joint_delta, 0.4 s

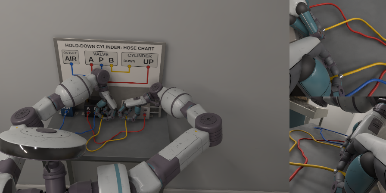R joints -35 116 64 86 158 -68 -74, 731 -325 30, -13 37 -92, 20 92 34, 0, tips 25 46 132, 27 72 134, 8 56 79. L joints 125 -2 -76 58 96 -100 -33, 760 -191 34, -13 48 -87, 18 87 45, 0, tips 25 -44 133, 27 -69 136, 9 -56 79. Torso joints 268. Camera -467 -138 995, 81 -20 -55, -21 -98 5

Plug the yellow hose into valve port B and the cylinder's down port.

R493506508486500495498500t504523486i506475481m500500500 L517494472478525515484501t505473483i507527478m500500500 T499
